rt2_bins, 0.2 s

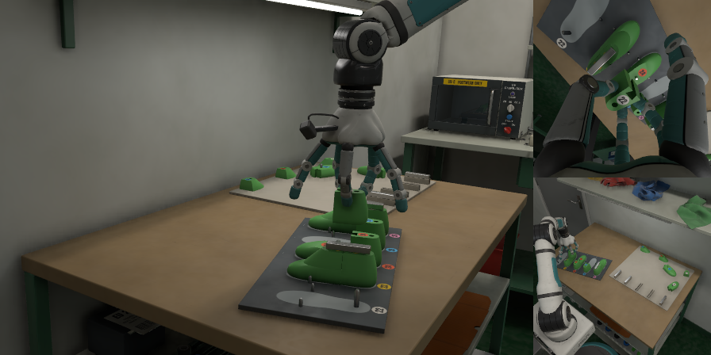R 496 477 145, 0 -1 -100, 22 -98 1, 30, tips 0 -23 147, 89 -29 145, 14 20 147, -13 18 146, -89 -29 145. Base. Camera 135 1314 385, 52 -82 -23, -84 -54 3

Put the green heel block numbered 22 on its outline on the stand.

0 108 166 127 128 127 133 231 128 128 128 128 128 128 128 128 128 128 128 128 128 128 128 128 128 128
